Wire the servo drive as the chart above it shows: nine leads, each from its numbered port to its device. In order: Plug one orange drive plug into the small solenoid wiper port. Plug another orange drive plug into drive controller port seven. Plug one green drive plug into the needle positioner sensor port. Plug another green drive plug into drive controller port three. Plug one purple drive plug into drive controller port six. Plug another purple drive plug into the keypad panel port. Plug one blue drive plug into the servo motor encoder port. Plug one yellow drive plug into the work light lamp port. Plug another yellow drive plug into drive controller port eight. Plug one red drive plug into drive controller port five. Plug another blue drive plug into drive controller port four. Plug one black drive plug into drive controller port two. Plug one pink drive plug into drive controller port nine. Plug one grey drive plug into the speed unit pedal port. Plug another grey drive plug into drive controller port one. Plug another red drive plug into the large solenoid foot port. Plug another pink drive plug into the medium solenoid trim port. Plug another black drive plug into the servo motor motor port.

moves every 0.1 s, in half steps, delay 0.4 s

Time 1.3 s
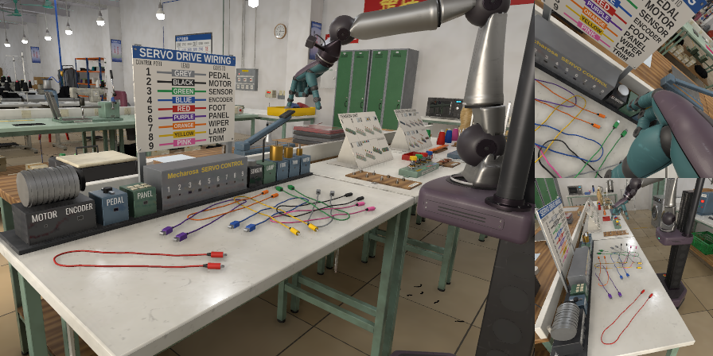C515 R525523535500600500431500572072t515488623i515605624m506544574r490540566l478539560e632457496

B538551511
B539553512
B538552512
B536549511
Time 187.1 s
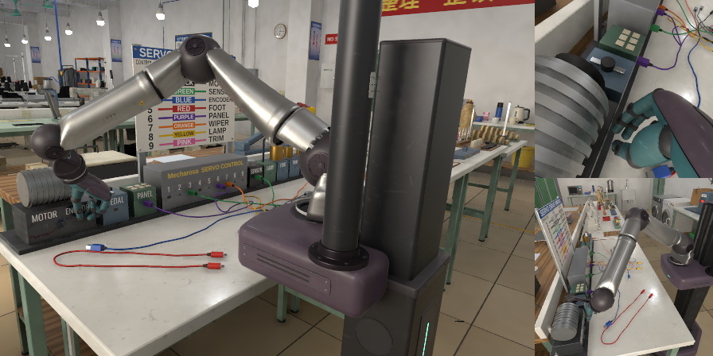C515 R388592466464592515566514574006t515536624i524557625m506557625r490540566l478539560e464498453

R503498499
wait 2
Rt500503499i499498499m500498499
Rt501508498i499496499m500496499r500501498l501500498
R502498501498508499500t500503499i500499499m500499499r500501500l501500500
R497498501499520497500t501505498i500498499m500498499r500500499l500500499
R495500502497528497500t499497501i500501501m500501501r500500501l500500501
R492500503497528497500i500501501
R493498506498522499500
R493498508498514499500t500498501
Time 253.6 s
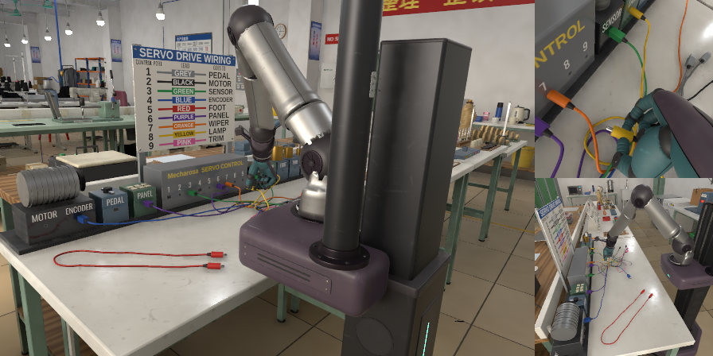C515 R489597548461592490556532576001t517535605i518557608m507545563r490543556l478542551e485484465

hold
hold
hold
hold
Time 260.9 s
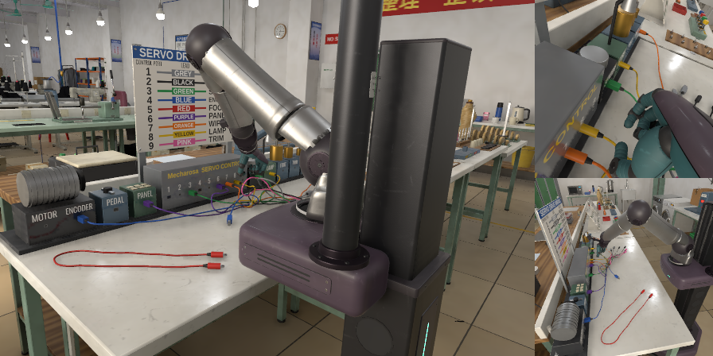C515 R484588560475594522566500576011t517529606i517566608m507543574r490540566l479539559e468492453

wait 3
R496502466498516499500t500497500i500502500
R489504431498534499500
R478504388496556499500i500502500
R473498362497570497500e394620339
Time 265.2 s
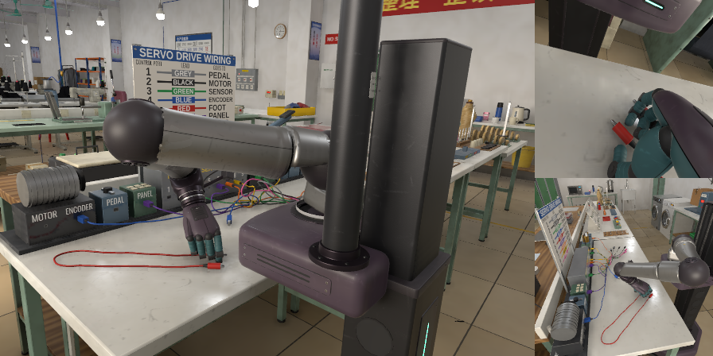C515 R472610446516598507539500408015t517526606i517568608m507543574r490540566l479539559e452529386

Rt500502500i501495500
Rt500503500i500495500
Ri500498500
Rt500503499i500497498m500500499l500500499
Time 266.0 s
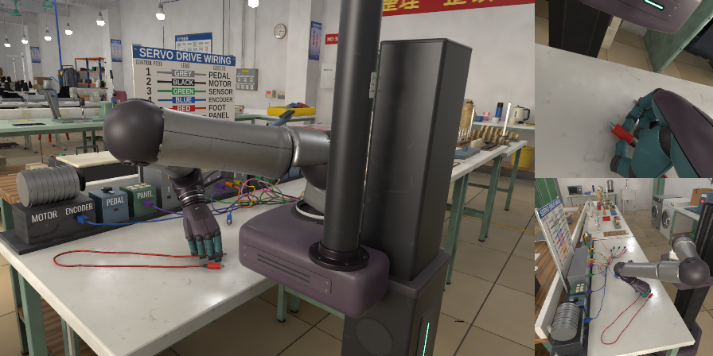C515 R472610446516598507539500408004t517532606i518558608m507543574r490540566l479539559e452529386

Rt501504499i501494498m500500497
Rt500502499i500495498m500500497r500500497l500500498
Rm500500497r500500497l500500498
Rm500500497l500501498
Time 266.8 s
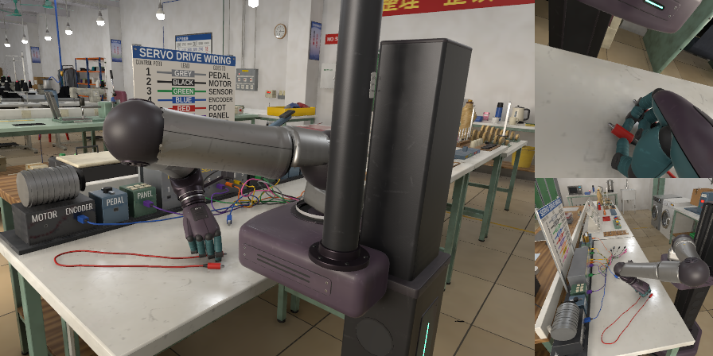C515 R472611446516598507539500408002t517534606i518558608m507543566r491540559l479539553e452529386

R502474501m500501499r500501499l500501499
R503484499
R502498501
R502512501r499501499l500501500
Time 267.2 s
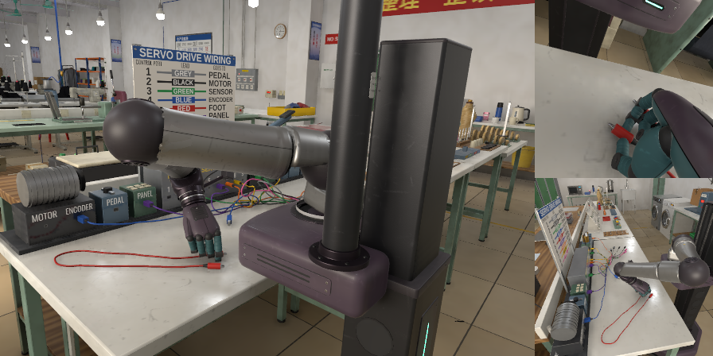C515 R472610446516598507539500408002t517534606i518558608m507544563r490541557l479541552e452528386

R502516501t500501499i500497499r500501500
Rt501500500i500499500r500499500l500499500
Rt500498500i500502500r500499500l500499500
Rt500495501i500504499
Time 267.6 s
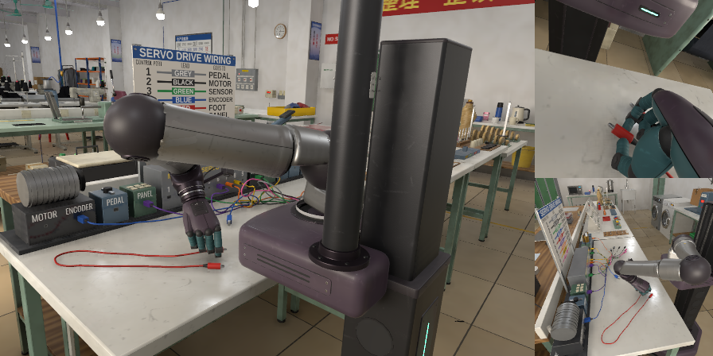C515 R472608446516598507539500408003t517534606i518558608m507545563r490542557l478541551e452527385

Rt499492500i499509499m500499503r500500502l501500501
Rt499493500m500499506r500499503l501498503
Rt500497500m500500506r500499507l501499505
Rm500500506
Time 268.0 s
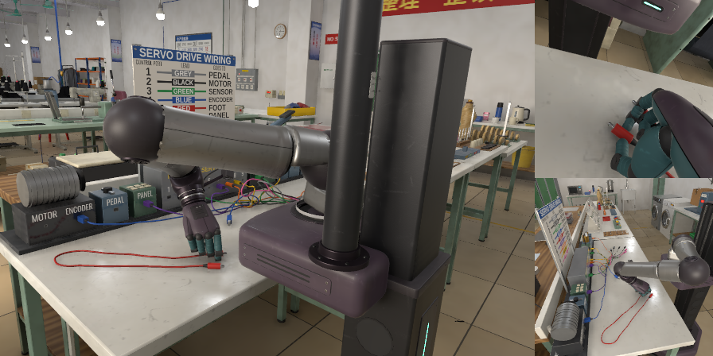C515 R472610446516598507539500408006t518531606i518561608m507545563r490541556l478541551e452528386

R502502501m500500505l500500502
R502504501m499500504r500500502l500500502
R502506501r500500502
Rr500500502l500500502
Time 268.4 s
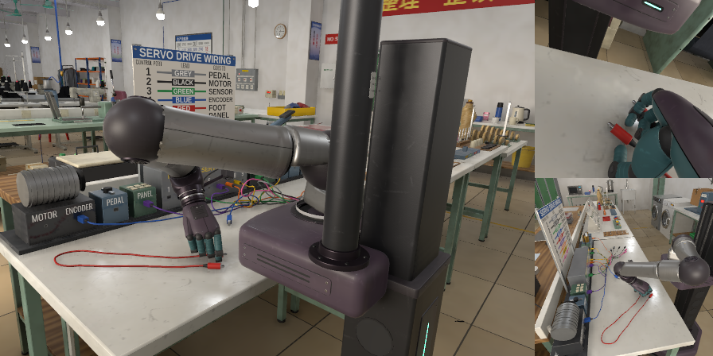C515 R472610446516598507539500408016t517525606i517568607m507544569r490540562l479539555e452528386

Rm500500501l500500502
hold
hold
R504500500499494502500
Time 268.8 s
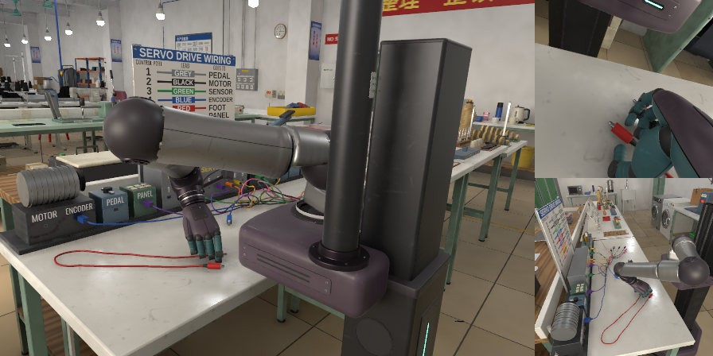C515 R472610446516598507539500408016t517526606i517568607m506544573r490540565l478540558e452528386

R504500500497488501500i500499500
R503500499497484501500e504508484
R503500499500482500500t499500500
R503502499500482500500
R502500501500482500500
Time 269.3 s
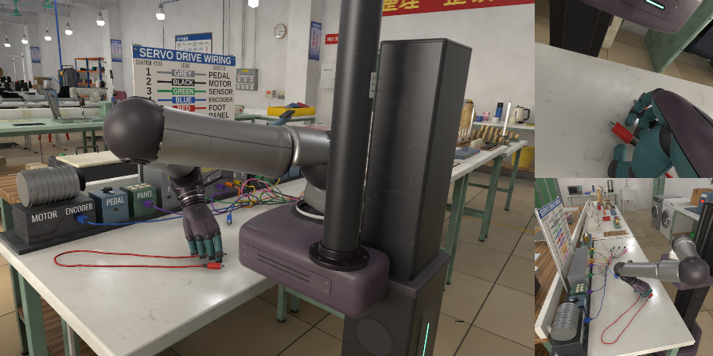C515 R472610446516599507540500409016t517526606i517569607m506544574r490540566l478540559e452528386

R502500501t499500501
hold
hold
Rt500505500i501495500
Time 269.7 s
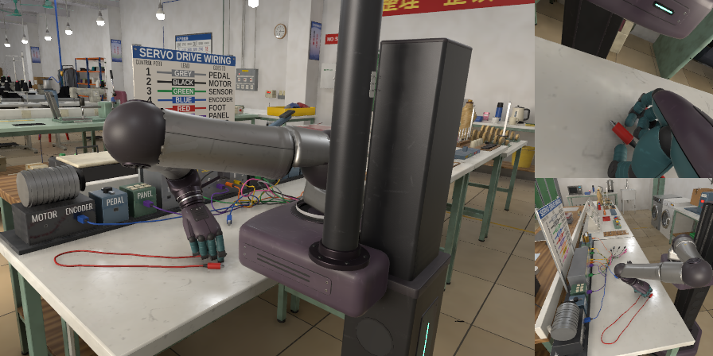C515 R472611446515599508549500413015t517526606i517568607m506544574r490540566l478540559e453529384

hold
Ri500495500
Ri500495500
Ri500495500
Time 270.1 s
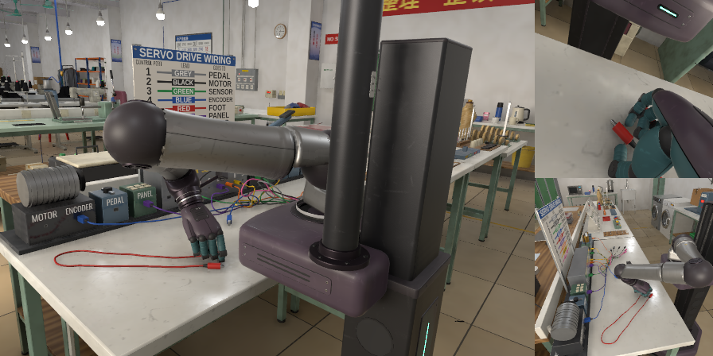C515 R472610446514599509553500415014t517526606i517567608m506544574r490540566l478540559e453529382

Rt500502500i500495500
Rt500503500i500495500
Rt500501499i500498499
Rt501505498i501495497m500500498r500501498l501500498
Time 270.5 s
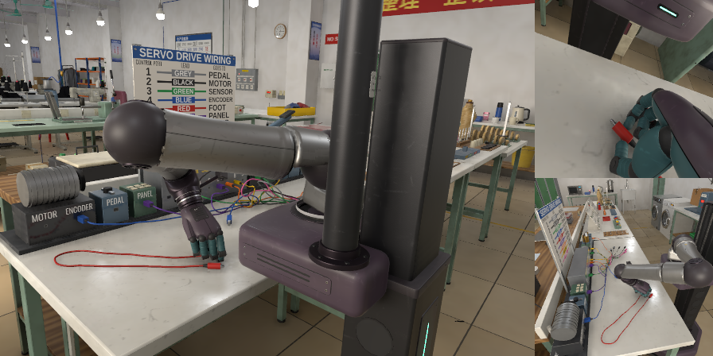C515 R472610446514599509553500415007t517531606i518561608m506544574r490540566l478540559e453529382

Rt502509496i502492495m500500497r500500497
Rt502510496i502491495m500500497r500500497l501500497
Rt501510496i502490496m500500497r500500497
Rt500507497i500493497m500500497r500500497l500500498
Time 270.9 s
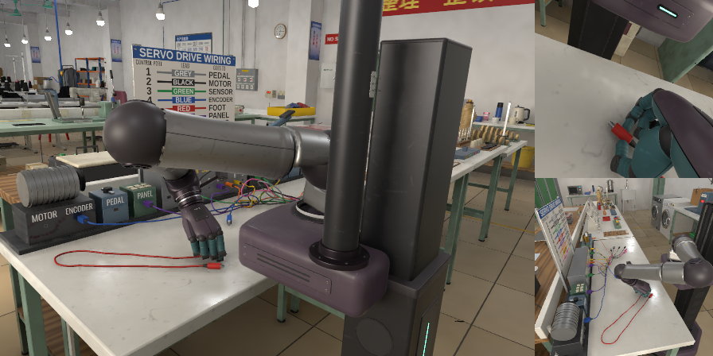C515 R472611446515599509553500415004t517532606i518558607m506544574r490540565l478540559e453529383

Rt500503499i500496499m500500497r500500497l500500498
Ri500496498m500500497r500500497l500501498
Rm500500497l500501498
Rm500500497r500501497l500501498
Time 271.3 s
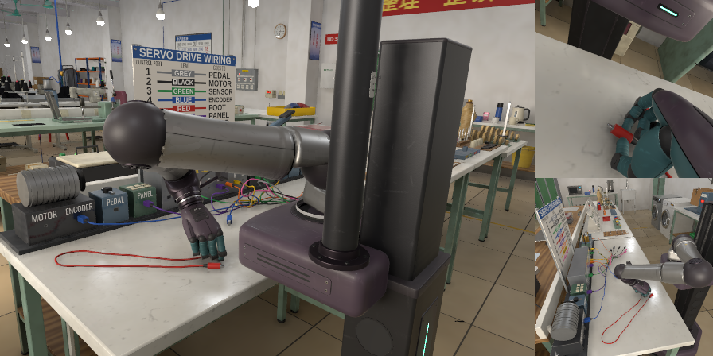C515 R472611446515599509553500415002t518534606i519557608m506544569r490540561l479540556e453529383

Rm500500497l500501498
Rl500501498
Rt500502499i500497499l500500499
Rt500500501i500499500m500500502r500500501l500499501
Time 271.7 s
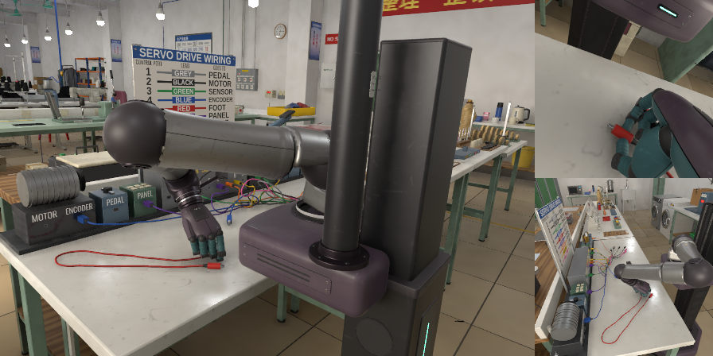C515 R472610446515599509553500415002t517534606i518558608m506544566r490540558l479541553e453529383

Rt500498500i500502500m500500502
Rt500495500i500504500
Rt500491501i499510499m500500502r500500502l500500502
Rt500490502i499511500m500500505r500499504l500500503
Rt499492502m500500506l500500503
Rt499494500i499501500m500500506r500498503l500500503
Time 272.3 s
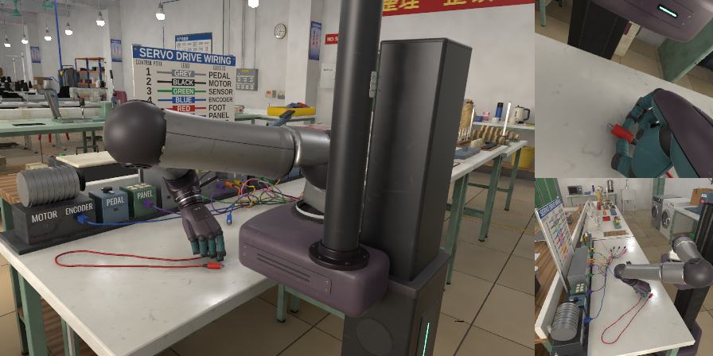C515 R472610446515599509553500415004t517532606i518559608m506544565r490541558l478541552e453529383

R500490500i500498500r500500502
R497470497m500500502r500501504l501499503
R485454490t500502500
R470448479t500504500r500500502
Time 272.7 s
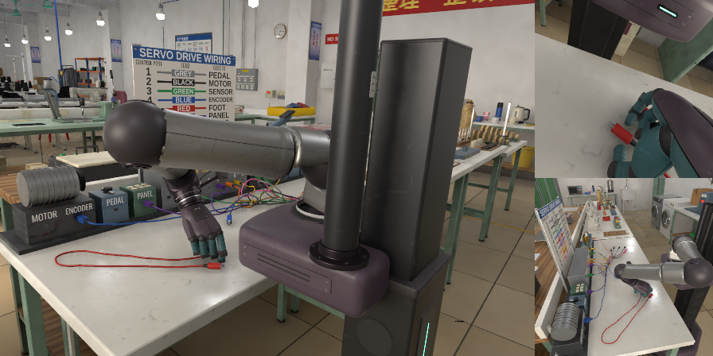C515 R472610446514599509553500415018t517524607i517570608m506544571r491540562l478540556e453529382

R466458478t501504500
R476476484l500500501
Rt500502500
R499496497
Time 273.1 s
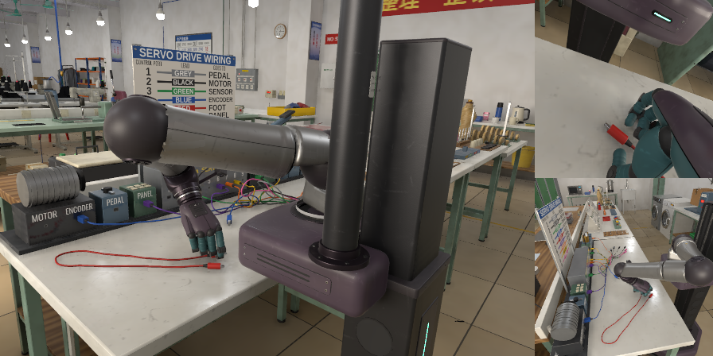C515 R471607446514599509553500415020t517521606i517568608m506543574r491540565l479540559e454526382

hold
hold
R514510508500488500500t500499500i500501500e500512496
R528522516500476500500e499524491
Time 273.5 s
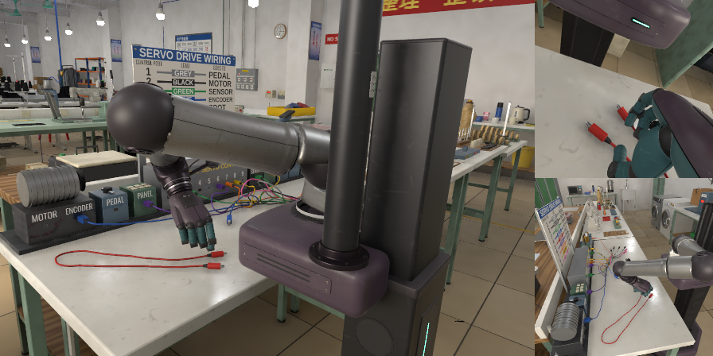C515 R466602443515599509553500415016t517525606i517568608m506543574r491540566l479539560e456523379

R536534519501472498500
R533538515501474498500
R523536512501482498500
R514532508
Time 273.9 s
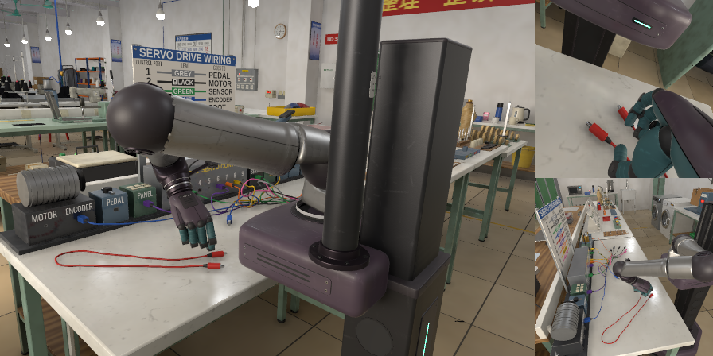C515 R467602443514599509555500417016t517526606i517569608m506544574r491540566l479539560e456523379

R509520506
R506512502
hold
Rt500505500i500495500
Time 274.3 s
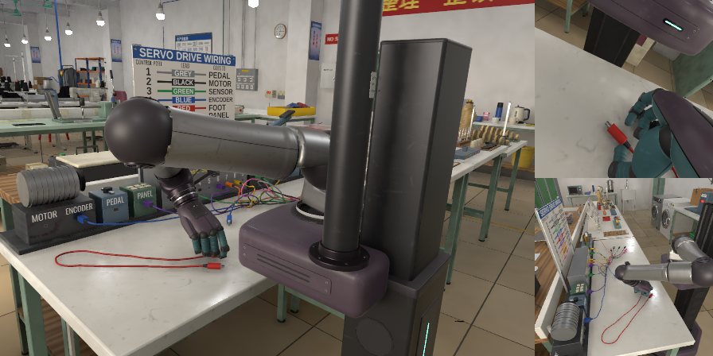C515 R472609446514598511566499425016t517525606i517569608m506544574r491540566l479539560e456528378

hold
Ri500495500
Ri501495500
Ri501495500
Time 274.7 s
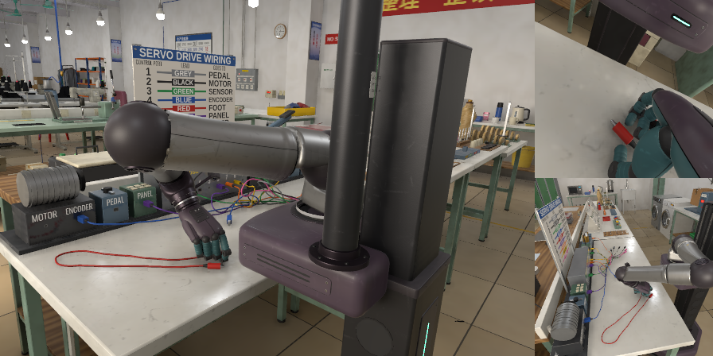C515 R472610446514598512567499426015t517525606i517568608m506544574r491540566l479539560e456529378

Rt500502500i500495500
Rt500503500i500495500
Rt500504500i500495500
Rt500501500i500498499l500500499
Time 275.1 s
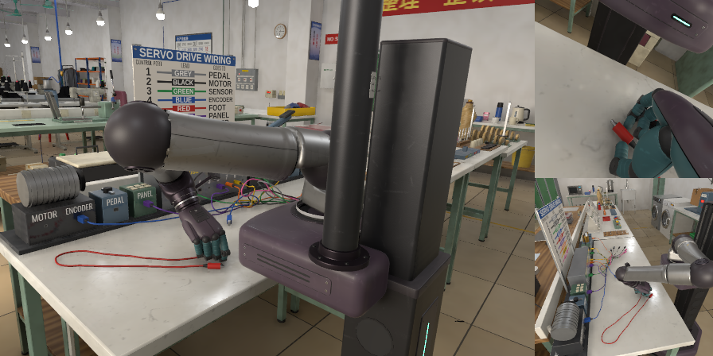C515 R472610446514598512567499426008t517530606i518562608m506543574r491540566l479539560e456529378

Rt501505498i501495497m500500498r499501498l500500498
Rt502509495i502492494m500500497r500500497l501500497
Rt501509496i502491495m500500497r500500497
Rt501510496i502490495m500500497r500500497l501501497
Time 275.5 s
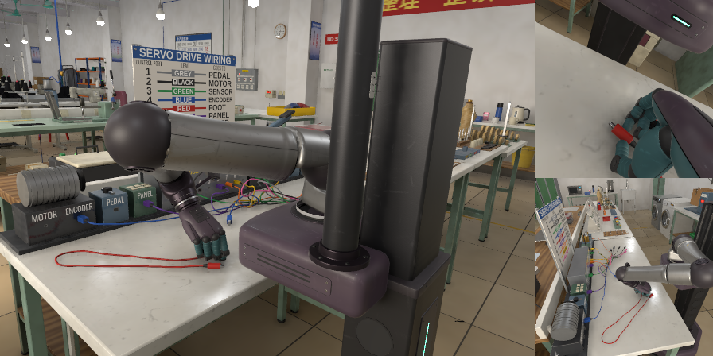C515 R472610446514598512567499425004t517532606i518558608m506543574r491540566l479539560e456529378

Rt500505498i501493497m500500497r500500497
Rt500502500i500495499m500500497r500500497l500500498
Rm500500497r500500497l500500498
Rt501503499i501494498m500500497l500500498
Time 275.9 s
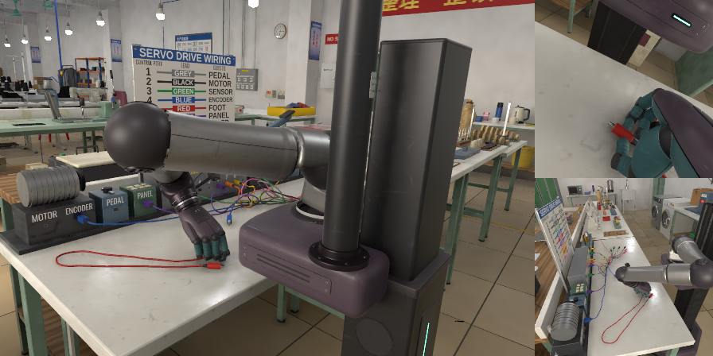C515 R472611446514598512567499425002t518534605i519558607m506544571r490540563l479540557e455529378

Rt501504498i502493497m500500497r500501498l500501498
Rt501506497i502492496m500500497l500501498
R502500501t501507496i501491495m500501498r499501498
Rt501508496i501490495r499501499
